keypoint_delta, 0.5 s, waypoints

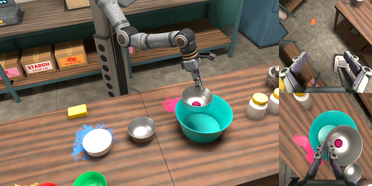R 214 711 812, 30 92 -26, -43 -12 -90, 6. L 322 441 1543, 41 91 -8, -42 11 -90, 106. Camera 913, -5 67 74, 100 8 0

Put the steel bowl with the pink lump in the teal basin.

R514503482498498491502498501 L499500501
